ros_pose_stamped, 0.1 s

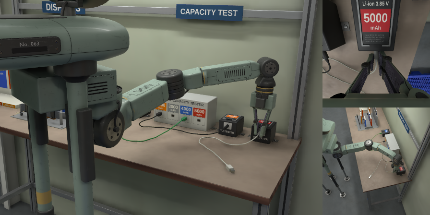R 871 -79 907, -3 0 -100, 37 -93 -1, 11. Base. Camera -247 -858 1375, 60 75 -28, 78 -62 2
pose: {position: {x: 0.8714, y: -0.0785, z: 0.9075}, orientation: {x: -0.982, y: -0.187, z: 0.014, w: 0.003}}
gripper: {position: 0.0109}
base: {forward: 0.0000, left: 0.0000, turn_left: 0.000}

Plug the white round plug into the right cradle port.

pose: {position: {x: 0.8821, y: -0.0740, z: 0.9074}, orientation: {x: -0.982, y: -0.190, z: -0.004, w: 0.002}}
gripper: {position: 0.0001}
base: {forward: 0.0003, left: 0.0000, turn_left: 0.000}
